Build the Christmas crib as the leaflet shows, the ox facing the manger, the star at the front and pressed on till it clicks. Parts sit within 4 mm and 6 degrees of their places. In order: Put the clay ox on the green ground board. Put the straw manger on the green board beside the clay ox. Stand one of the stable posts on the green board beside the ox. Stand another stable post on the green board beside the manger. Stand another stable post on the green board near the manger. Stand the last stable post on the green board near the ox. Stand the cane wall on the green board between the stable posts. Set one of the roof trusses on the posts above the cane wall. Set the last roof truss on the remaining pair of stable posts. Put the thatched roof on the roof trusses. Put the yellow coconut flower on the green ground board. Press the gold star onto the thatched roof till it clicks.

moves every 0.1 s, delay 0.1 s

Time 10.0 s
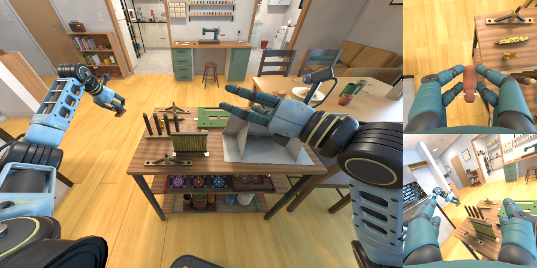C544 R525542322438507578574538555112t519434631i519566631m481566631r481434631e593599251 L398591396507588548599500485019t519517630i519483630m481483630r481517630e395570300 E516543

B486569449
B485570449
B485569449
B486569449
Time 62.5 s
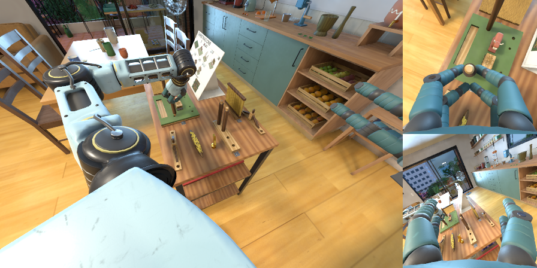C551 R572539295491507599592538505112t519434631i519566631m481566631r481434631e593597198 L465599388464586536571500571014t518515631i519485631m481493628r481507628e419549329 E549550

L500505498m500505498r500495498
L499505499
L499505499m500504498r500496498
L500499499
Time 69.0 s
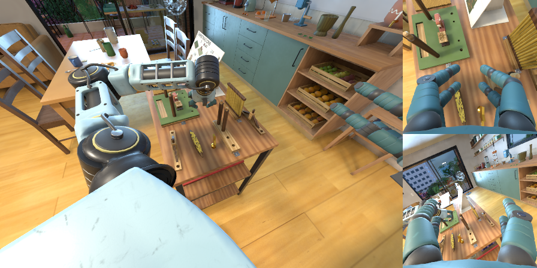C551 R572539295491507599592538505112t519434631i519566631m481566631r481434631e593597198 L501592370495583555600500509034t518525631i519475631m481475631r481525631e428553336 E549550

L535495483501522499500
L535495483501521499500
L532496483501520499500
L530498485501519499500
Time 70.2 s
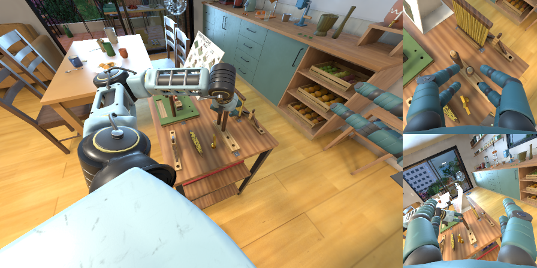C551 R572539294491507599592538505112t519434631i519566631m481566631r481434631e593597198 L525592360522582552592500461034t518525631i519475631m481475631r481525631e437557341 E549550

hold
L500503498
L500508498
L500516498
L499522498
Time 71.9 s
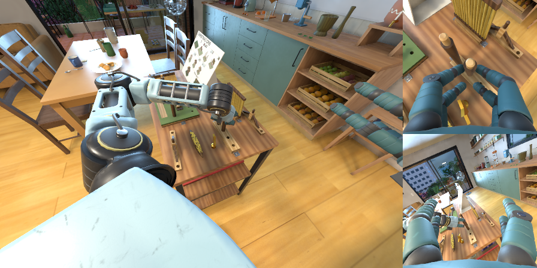C551 R572539295491507599592538505112t519434631i519566631m481566631r481434631e593597198 L525604359522582552592500461015t518516631i519485631m481489629r481511629e436560340 E549550

Li500512496m500507498r500493498
hold
Li500512496
Lt500492498m500503499r500497499
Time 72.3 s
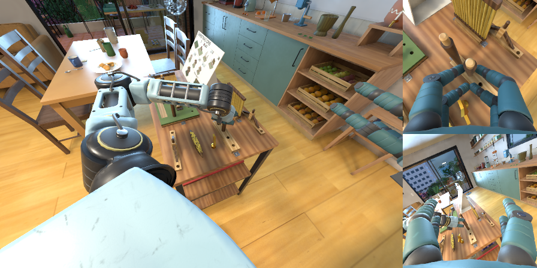C551 R572539295491507599592538505112t519434631i519566631m481566631r481434631e593597198 L525604359522582552592500461015t518516630i519485631m481493628r481507628e436560340 E549550

L499496499i500513495
L499493499t500492497m500504498r500496498
L496487499t500491497i500514495
L492484499501497500500
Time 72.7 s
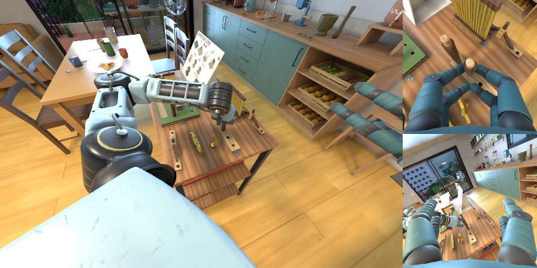C551 R572539294491507599592538505112t519434631i519566631m481566631r481434631e593597198 L524602359522582552592500461014t518515631i519485631m481493628r481506628e436559340 E549550

L485484502501493500500i500515494m500504498r500496498
L478486507500488500500
L469490513500484500500m500505498r500495498
L462493517500481500500i500516494
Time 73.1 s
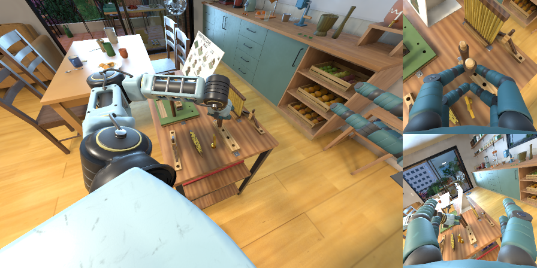C551 R572539295491507599592538506112t519434631i519566631m481566631r481434631e593597198 L519598361517582554595500470014t518515631i519485631m481494628r481506628e434557339 E549550

L456496518500479500500
L455497519500478500500
L460497527501478500500
L468497537501478501500
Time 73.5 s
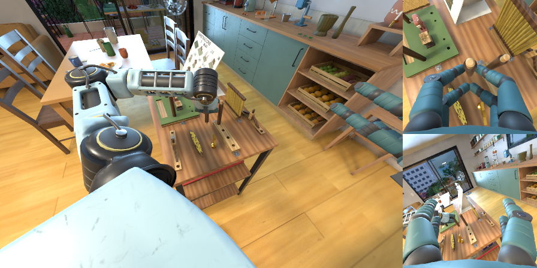C551 R572539295491507599592538506112t519434631i519566631m481566631r481434631e593597198 L502597370502582557600499498014t518515631i519485631m481494628r481506628e424552334 E549550

L474498545500478501500
L477499548500478500500i500514494m500504498r500496498
L479499546501480500500
L482500540501482500500
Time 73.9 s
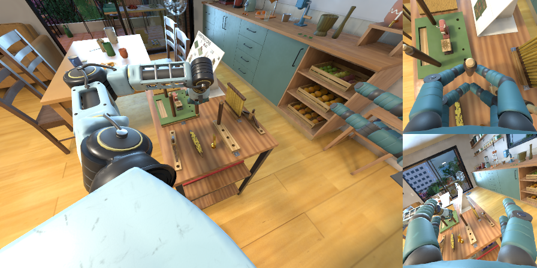C551 R572539295491507599592538505112t519434631i519566631m481566631r481434631e593597198 L492596386487582555597499525014t518515631i519485631m481494628r481506628e426553335 E549550

L487503530501486501500
L492506520501491501500
L496506510
L498505503501498500500
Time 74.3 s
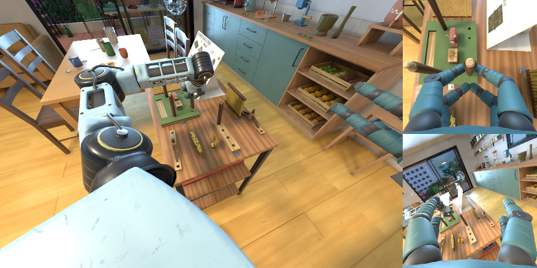C551 R572539294491507599592538505112t519434631i519566631m481566631r481434631e593597198 L489598395479582553593500537014t518515631i519485631m481494628r481506628e429554337 E549550

hold
hold
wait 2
L501501499
L501504499
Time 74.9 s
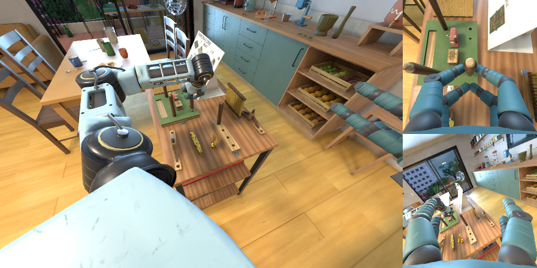C551 R572539294491507599592538505112t519434631i519566631m481566631r481434631e593597198 L488599396478582553592500538014t518515631i519485631m481494628r481506628e429555337 E549550

L500505498499500499500
L500506498
L499506498
L500506499
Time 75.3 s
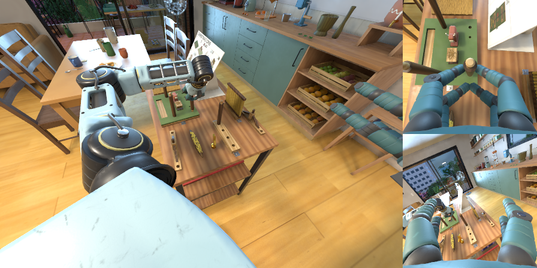C551 R572539294491507599592538505112t519434631i519566631m481566631r481434631e593597198 L488601395479582553592499538014t518515631i519485631m481494628r481506628e429555337 E549550

L500506499
L500506499
L500506498
L500505498
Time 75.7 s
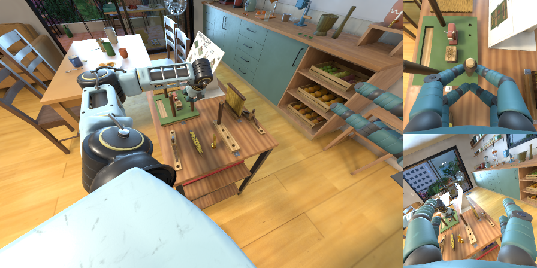C551 R572539294491507599592538505112t519434631i519566631m481566631r481434631e593597198 L488604396479582552592499538014t518515631i519485631m481494628r481506628e429555337 E549550

hold
L500499499
hold
hold
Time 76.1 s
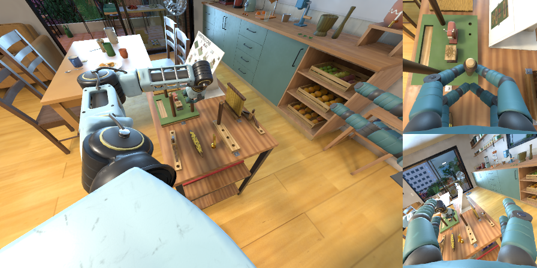C551 R572539295491507599592538505112t519434631i519566631m481566631r481434631e593597198 L488605396479582553592499538014t518516631i519485631m481494628r481506628e429556337 E549550

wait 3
Lt500492497i500513495
Lt500496499i500506498m500502499r500498499
Lt500501500i500499500m500499500r500501500
Lt500503500i500497500m500497500r500503500
Lt500505500i500496500m500495500r500505500
Lt500507500i500494500m500490502r500510502
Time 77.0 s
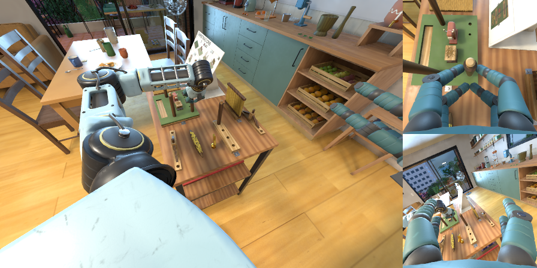C551 R572539295491507599592538505112t519434631i519566631m481566631r481434631e593597198 L488604396479582552592499538019t518518631i519483631m481492628r481508628e429556337 E549550

Lt500504500m500489502r500511502
Lm500490503r500510503
Lr500507502
Lm500496501
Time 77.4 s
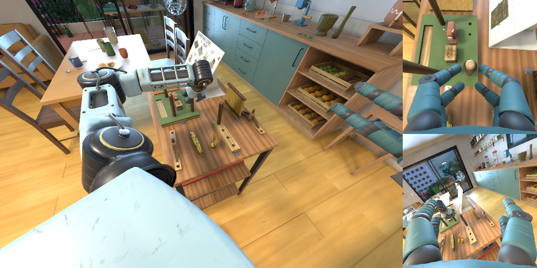C551 R572539294491507599592538505112t519434631i519566631m481566631r481434631e593597198 L488605396479583552592499538029t518523631i519478631m481481630r481519630e429556337 E549550

hold
Lm500498500r500502500
hold
hold
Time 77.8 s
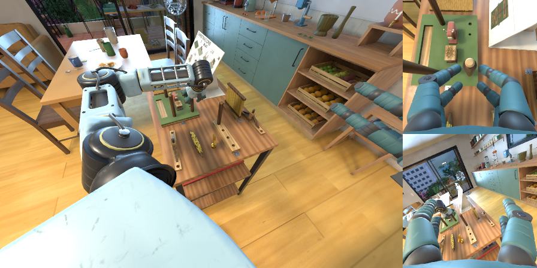C551 R572539294491507599592538505112t519434631i519566631m481566631r481434631e593597198 L488605396479583552592499538029t518523631i519477631m481478631r481522631e429556337 E549550

hold
hold
hold
hold
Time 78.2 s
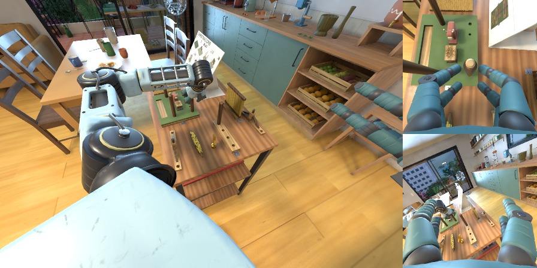C551 R572539294491507599592538505112t519434631i519566631m481566631r481434631e593597198 L488605396479583552592499538029t518523631i519477631m481477631r481523631e429556337 E549550

hold
hold
hold
L500495497
L501491495
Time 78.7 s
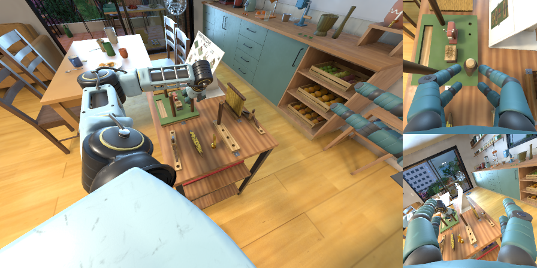C551 R572539294491507599592538505112t519434631i519566631m481566631r481434631e593597198 L489604395479583552592499538029t518523631i519477631m481477631r481523631e429556337 E549550

L503484492500501500500
L505478489500502500500t500502500i500498500m500497500r500502500
L510473486501506500500
L514471483501510501500t500502500i500498500m500498500r500502500
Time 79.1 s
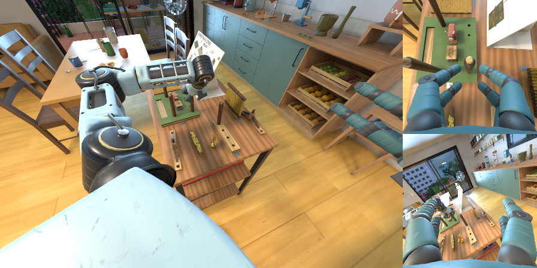C551 R572539294491507599592538505112t519434631i519566631m481566631r481434631e593597198 L490598392481582553594499535031t518524631i519476631m481476631r481524631e429555337 E549550

L519471481500515501500
L523473480500518500500
L526475479500520500500
L528478479500521500500
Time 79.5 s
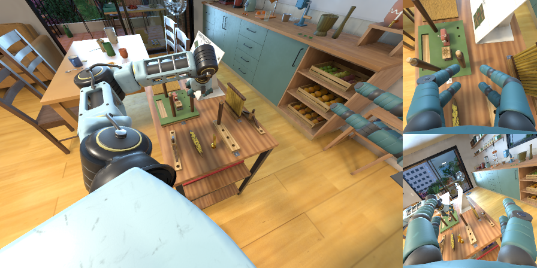C551 R572539295491507599592538505112t519434631i519566631m481566631r481434631e593597198 L497589387490582556598499519033t518525631i519475631m481475631r481525631e429554337 E549550

L529481478500522500500
L530485478500522500500
L530493478500522500500
L528501479500522500500
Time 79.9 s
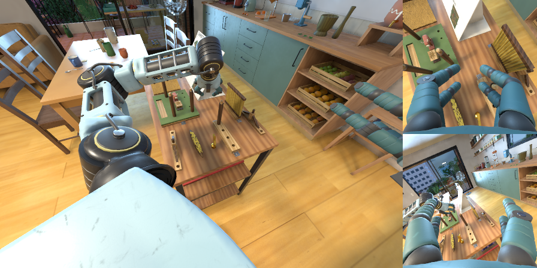C551 R572539295491507599592538505112t519434631i519566631m481566631r481434631e593597198 L509583379506582557599500489033t518525631i519475631m481475631r481525631e432554338 E549550

L526510480501521500500
L523517482501519500500
L518520486500515499500
L513519490499511499500
